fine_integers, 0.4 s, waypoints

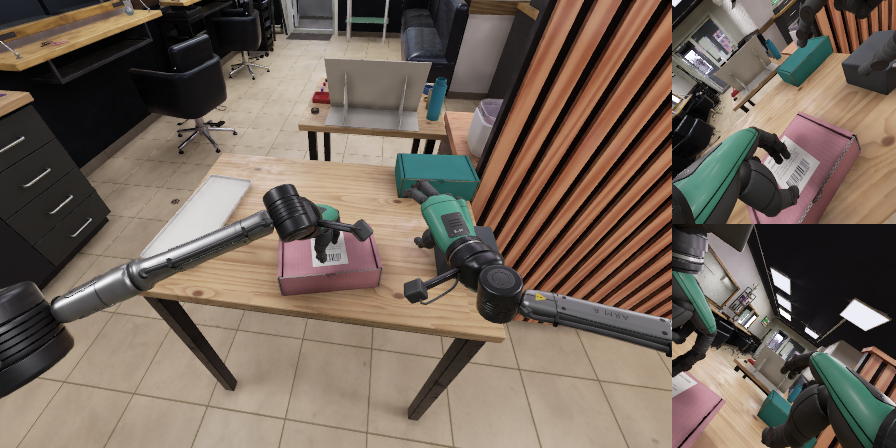R 511 -155 180, 72 13 -69, 67 17 73, 78, tips 15 0 124, 24 93 126, 6 93 125, -10 40 66, -21 39 59. L 496 18 106, 2 -2 -100, -96 28 -2, 38, tips 15 -21 124, 24 -74 125, 6 -75 125, -9 -40 65, -21 -39 59. Base. Head 0 43. Camera 101 -1 578, 70 0 -71, 0 -100 0
51135,-15466,18036,15444,19465,8053,7776,1502,2,12403,2415,9263,12555,616,9293,12529,-976,4002,6564,-2122,3872,5944,49639,1781,10605,-18820,25104,-358,3847,1498,-2118,12424,2359,-7418,12539,639,-7512,12530,-950,-4000,6537,-2106,-3855,5900,0,0,0,-19,7508

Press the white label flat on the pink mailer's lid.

51087,-15442,18039,15441,19463,8047,7734,1510,13,12406,2411,9284,12553,611,9313,12530,-980,4010,6579,-2096,3871,5944,47493,9568,14142,-19383,25457,-979,6232,1498,-818,12424,2359,-8518,12539,639,-8612,12529,-952,-4003,6554,-2088,-3912,5844,6,-4,-1,-21,7507
